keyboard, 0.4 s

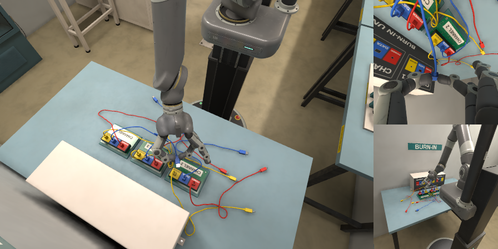R -22 649 227, 7 82 -56, 97 8 23, 9, tips 0 -20 158, 30 95 176, 0 13 160, -30 94 176. Base. Camera 839, 1 87 49, 100 -1 0

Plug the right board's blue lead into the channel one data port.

> a11 r9 s47 k1 e23 l5 x9
